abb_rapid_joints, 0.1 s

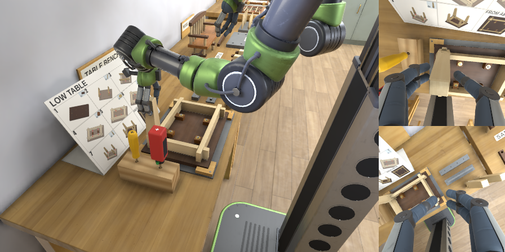R joints 43 -16 137 49 -110 88, 357 -350 1120, 29 -11 -95, -43 -90 -3, 16, tips 0 -17 146, 12 17 147, -12 16 147. L joints -19 11 84 35 -84 109, 504 14 962, -1 6 -100, -1 -100 -6, 45, tips 0 32 145, 12 -31 147, -12 -31 147. Torso joints 816. Base. Camera 158 624 1413, 26 -75 -61, -95 -33 0
T_ROB_R: MoveAbsJ [43.2,-16.1,137.0,48.8,-110.0,88.0], vmax, fine, tool0;
T_ROB_R: g_MoveTo 16.0;
T_ROB_R: Set_thumb [0.0,-17.0,145.8];
T_ROB_R: Set_index [11.5,16.5,147.2];
T_ROB_R: Set_middle [-11.5,15.7,146.6];
T_ROB_L: MoveAbsJ [-19.4,10.7,84.5,34.6,-83.5,108.7], vmax, fine, tool0;
T_ROB_L: g_MoveTo 45.1;
T_ROB_L: Set_thumb [0.0,31.6,145.2];
T_ROB_L: Set_index [11.5,-30.7,146.5];
T_ROB_L: Set_middle [-11.5,-30.6,146.6];
Set_torso [815.7];
Set_base [0.0,0.0,0.0];

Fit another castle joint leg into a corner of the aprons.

T_ROB_R: g_MoveTo 15.7;
T_ROB_R: Set_thumb [0.0,-17.1,145.8];
T_ROB_R: Set_index [11.5,16.2,147.1];
T_ROB_R: Set_middle [-11.5,16.0,146.7];
T_ROB_L: MoveAbsJ [-19.4,10.6,85.5,34.6,-84.3,109.2], vmax, fine, tool0;
T_ROB_L: g_MoveTo 45.6;
T_ROB_L: Set_thumb [0.0,31.1,145.1];
T_ROB_L: Set_index [11.5,-30.9,146.4];
T_ROB_L: Set_middle [-11.5,-30.8,146.5];
Set_base [0.2,0.0,0.0];
